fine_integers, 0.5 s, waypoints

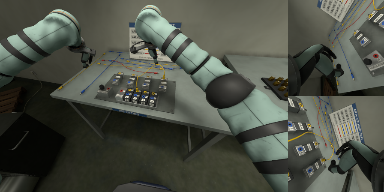R 656 26 191, 6 -31 -95, 98 20 0, 12, tips 14 22 90, 15 57 91, 5 36 62. L 590 357 192, -4 31 -95, -99 -15 -1, 12, tips 15 -22 90, 15 -56 92, 5 -36 62. Base. Head 9 33. Camera 195 11 421, 68 12 -72, 14 -99 -3
65588,2604,19059,18266,22241,-2895,1205,1449,2202,9026,1457,5687,9137,543,3647,6249,59048,35662,19190,-22061,18921,3538,1151,1460,-2214,9029,1473,-5638,9168,548,-3613,6246,0,0,0,1484,5813

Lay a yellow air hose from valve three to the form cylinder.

66060,2924,18692,18269,22259,-2966,1208,1451,2180,9028,1487,5717,9138,542,3665,6220,59541,35961,18741,-22092,18966,3581,1155,1461,-2193,9031,1475,-5645,9165,549,-3615,6258,8414,6353,-928,1488,5811
